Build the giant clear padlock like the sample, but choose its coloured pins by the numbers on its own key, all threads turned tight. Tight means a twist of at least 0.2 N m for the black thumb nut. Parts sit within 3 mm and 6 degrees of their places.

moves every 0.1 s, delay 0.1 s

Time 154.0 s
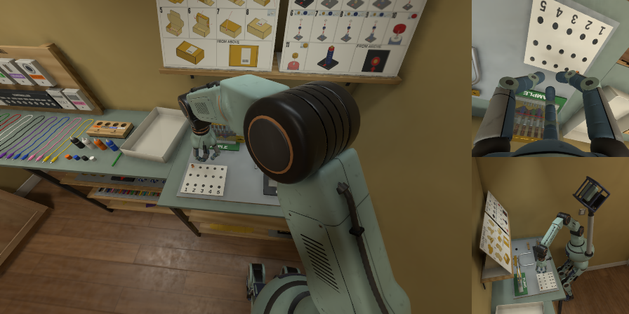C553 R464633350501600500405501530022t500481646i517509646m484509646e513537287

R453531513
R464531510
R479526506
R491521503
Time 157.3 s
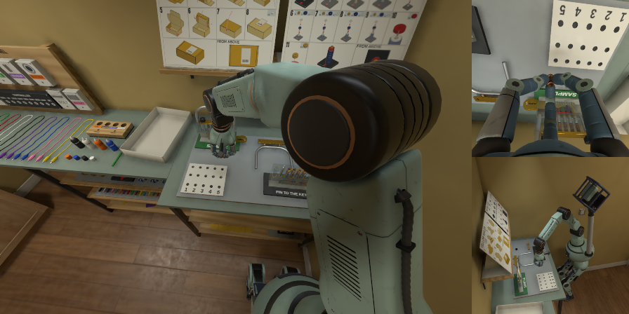C553 R494624348499600500416499554007t500489646i510506646m490505646e533521278

R558485489500511499500
R559486488500511499500
R560487487499511499500
R560489487499511499500
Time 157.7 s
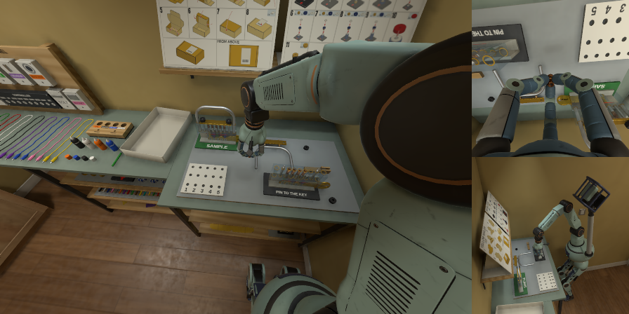C553 R520618342499600501426499568007t500489646i510506646m490505646e545513267

R559491487499510499500
R560492485500510499500
R560495484500509499500
R558499483499508499500
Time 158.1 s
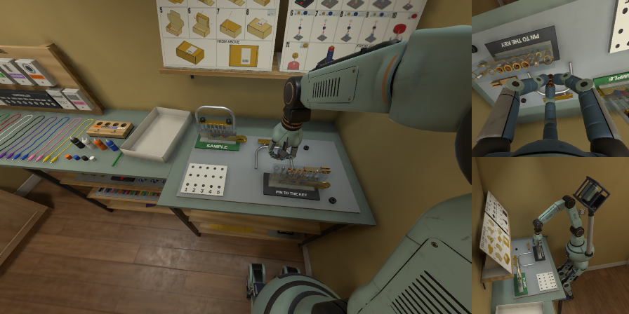C553 R543614337499600501436499577007t500489646i510506646m490505646e551510260

R554502484499507499500
R545505487500505499500
R531509490500503499500
R517511494
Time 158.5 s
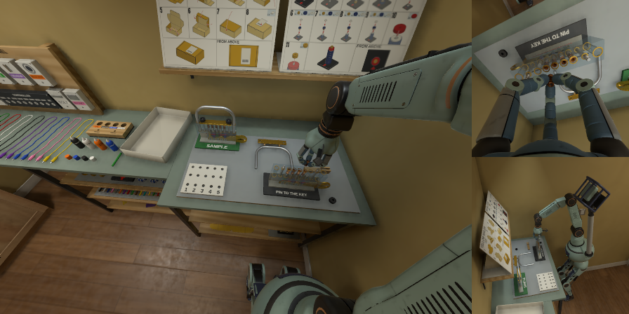C553 R565615330499600501445499583007t500489646i510506646m490505646e555508255

R506511498
R501507500
R500503500500501499500
hold
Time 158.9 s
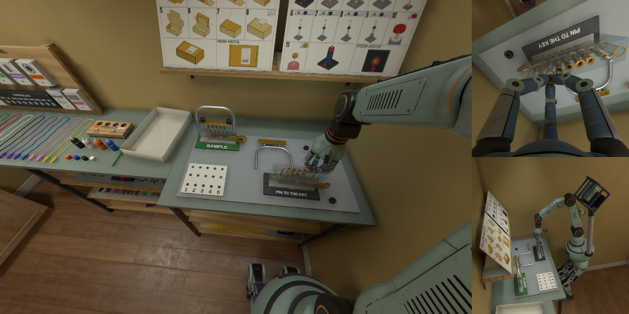C553 R570619328500600500446500584007t500489646i510506646m490505646e556509256

hold
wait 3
R500501501
R500502501
R501504501
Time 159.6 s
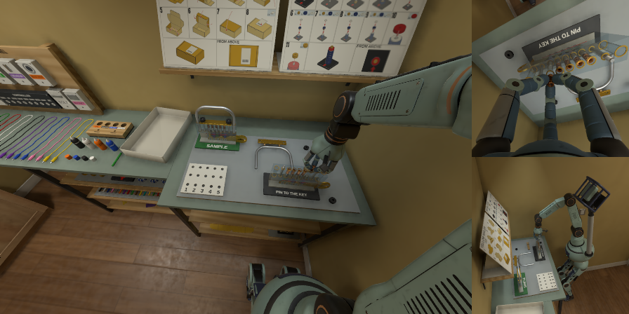C553 R570619328500600500446500584007t500489646i510506646m490505646e556509257

R501505500
R500506500
R500505500
R500505500
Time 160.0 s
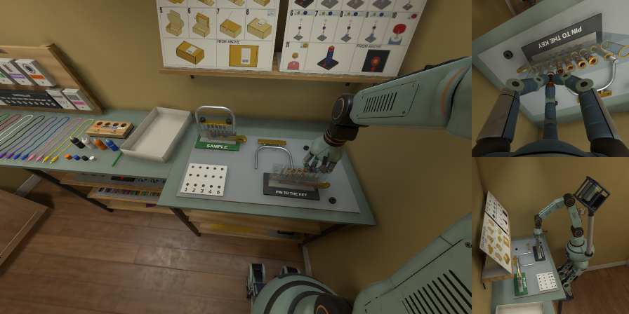C553 R570621328500600500447500584007t500489646i510506646m490505646e556509258

R500505500
R500504500
hold
hold
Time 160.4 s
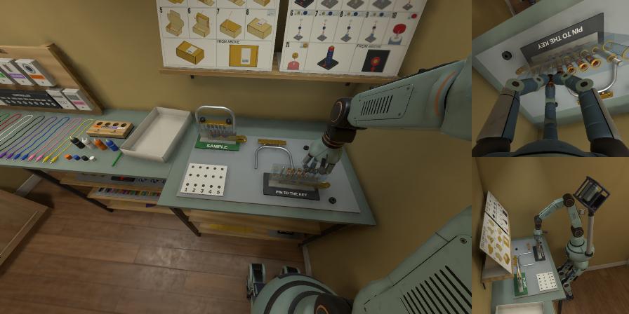C553 R570623328500600500446500584007t500489646i510506646m490505646e556510259

Rt500508496i489494494m511494494
Rt500503498i495497497m505497497
Rt500499500i501500500m499500500
Rt500497500i502501500m498501500
Rt500497500i503502500m497502500
hold
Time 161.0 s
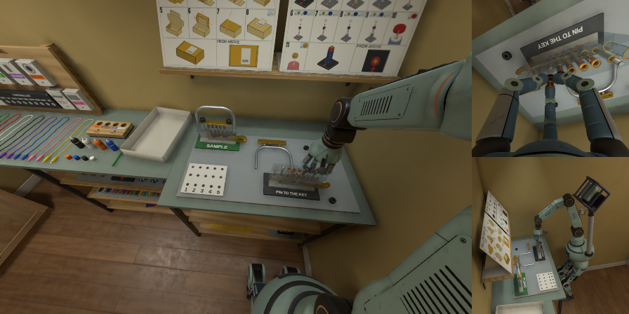C553 R570623328500600500447500584010t500487646i512507646m489506646e556510259

hold
Rt500498500m498501500
Rt500495501i503502501m496503501
R500493500t500483501i514508501m486508501
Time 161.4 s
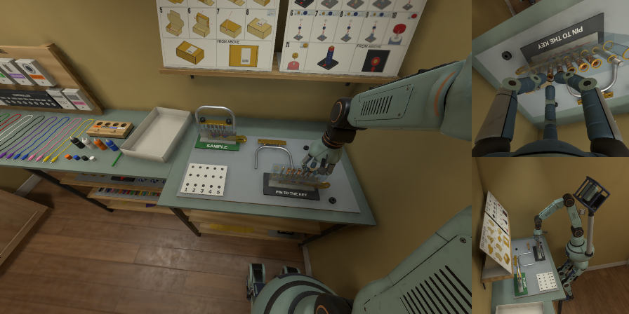C553 R570623328500600500446500584015t500485646i514508646m486507646e556510259

R500484501500501500500m487508500
R498483505500504500500m490506500
R494488511500507500500
R490498524500513500500
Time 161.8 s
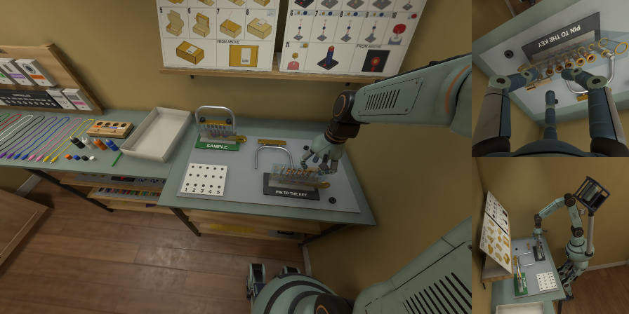C553 R570618329500600500449500586045t500469647i526515647m474515646e556509257

R485510534500520501500
R483520542500528501500
R482526545500534501500
R482528544501537500500
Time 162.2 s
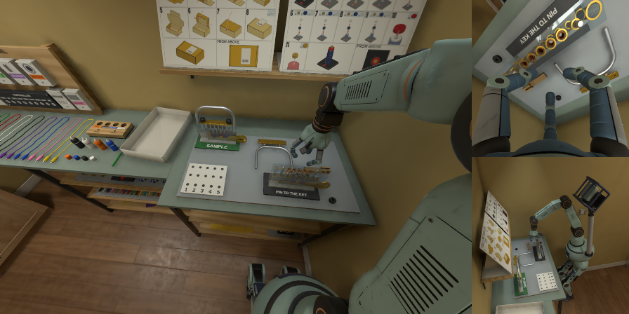C553 R564621343500600500477500597048t500468647i528516647m472516647e556514269

R483528542501539500500
R484528541501539501500
R486529541501538501500
R486530542501538500500
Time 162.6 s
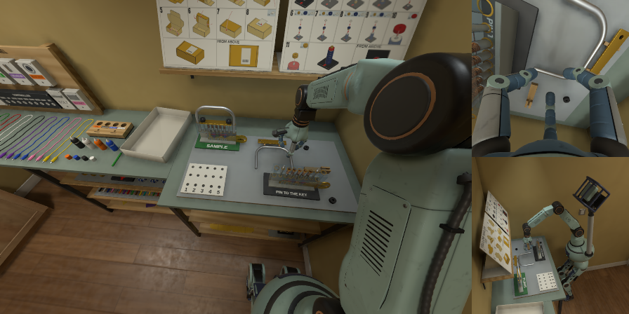C553 R556635364500600499541501591048t500468647i528516647m472516647e554530292

R486531544501538500500
R487530546501535500500
R489528546501530500500
R492521537502522500500
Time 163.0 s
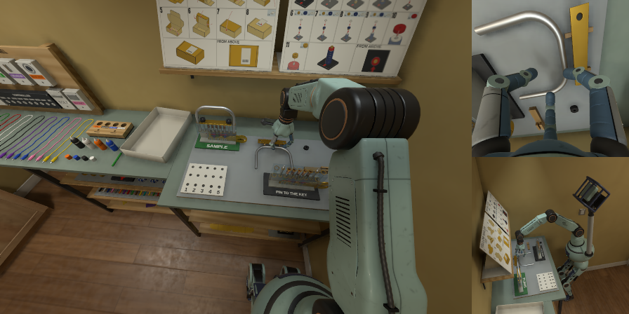C553 R550647381500600498579501562048t500468647i528516647m472516647e551545304

R496513526502513500500
R499505514501506500500
hold
R500501501
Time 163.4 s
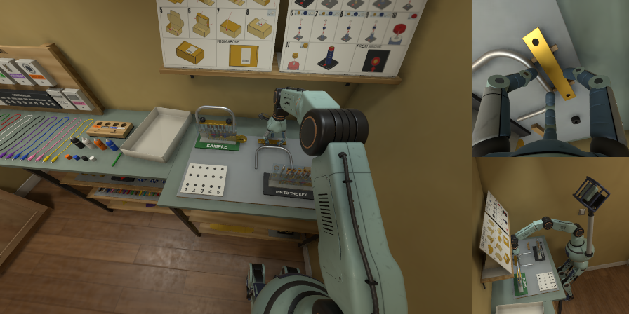C553 R548653393500600499591500542048t500468647i528516647m472516647e550560312

hold
R500500500
hold
hold
R500505500
